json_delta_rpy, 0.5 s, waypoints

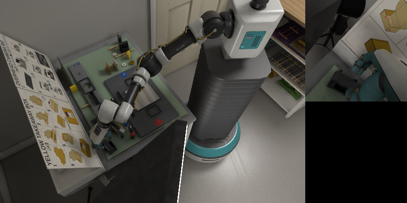R 413 -689 910, -11 13 -99, 64 -75 -17, 39, tips 15 20 124, 24 74 125, 6 74 125, -10 40 66, -21 39 59. Base. Camera 834 -470 1948, -53 1 -85, 3 100 -1

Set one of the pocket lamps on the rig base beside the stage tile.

{"arm": {"position": {"x": 0.2, "y": -0.3, "z": -40.9}, "thumb": {"thumb_x": 0.1, "thumb_y": -0.3, "thumb_z": 0.0}, "index": {"index_x": 0.0, "index_y": 0.1, "index_z": 0.0}, "middle": {"middle_x": 0.1, "middle_y": 0.1, "middle_z": 0.1}, "ring": {"ring_x": 0.0, "ring_y": 0.0, "ring_z": 0.1}, "little": {"little_x": 0.1, "little_y": 0.0, "little_z": 0.2}}, "base": {"forward": -0.2, "left": 0.1, "turn_left": 0.0}}
